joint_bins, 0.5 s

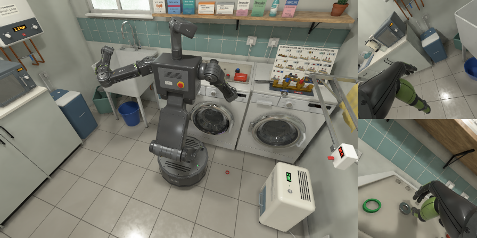R joints 27 26 -37 114 -6 -62 46, 568 -121 931, 56 6 -83, 82 6 56, 19, tips 15 30 124, 24 63 125, 6 63 126, -10 40 65, -21 39 59. L joints 101 134 -82 111 52 -98 72, 76 698 1018, 0 -1 -100, 24 -97 1, 96, tips 15 12 123, 21 -106 124, 4 -106 125, -13 -107 122, -28 -104 102. Torso joints 408. Base. Camera -944 -394 1700, 67 29 -68, 35 -94 -5

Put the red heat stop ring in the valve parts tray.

137 130 131 130 146 113 120 50 128 128 128 128 128 128 128 128 128 128 128 128 128 128 128 128 128 128 128 128 128 128 255 128 128 128 128 128 128 128 128 128 128 128 128 128 128 128 128 128 128 128
